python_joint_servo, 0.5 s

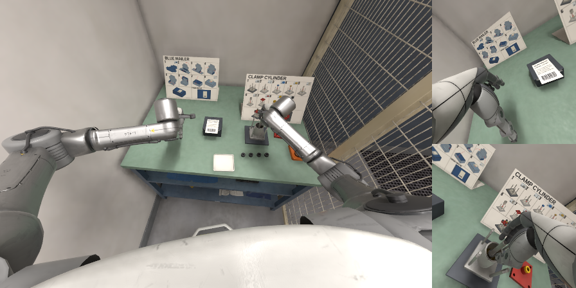R joints 21 39 -23 98 19 -70 47, 679 -372 147, 5 4 -100, 97 -24 4, 30, tips 15 27 134, 26 73 135, 7 74 135, -11 44 70. L joints 59 42 -77 112 29 -79 88, 643 81 209, 0 0 -100, -100 0 0, 104, tips 9 10 133, 25 -112 135, 6 -113 135, -11 -113 131. Torso joints 867. Base. Camera 128 -12 755, 57 -9 -82, -16 -99 0
right.servo_j([0.366, 0.676, -0.399, 1.713, 0.326, -1.226, 0.816])
right.gripper.move(0.030)
right.move_thumb(0.015, 0.027, 0.134)
right.move_index(0.026, 0.073, 0.135)
right.move_middle(0.007, 0.074, 0.135)
right.move_ring(-0.011, 0.044, 0.070)
left.servo_j([1.029, 0.725, -1.336, 1.946, 0.499, -1.379, 1.533])
left.gripper.move(0.104)
left.move_thumb(0.009, 0.010, 0.133)
left.move_index(0.025, -0.112, 0.135)
left.move_middle(0.006, -0.113, 0.135)
left.move_ring(-0.011, -0.113, 0.131)
torso.move(0.867)
base.move(0.000, 0.000, 0.000)

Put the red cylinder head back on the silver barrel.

right.servo_j([0.376, 0.687, -0.388, 1.739, 0.343, -1.259, 0.815])
right.gripper.move(0.028)
right.move_thumb(0.015, 0.029, 0.134)
right.move_middle(0.007, 0.074, 0.136)
right.move_ring(-0.011, 0.044, 0.071)
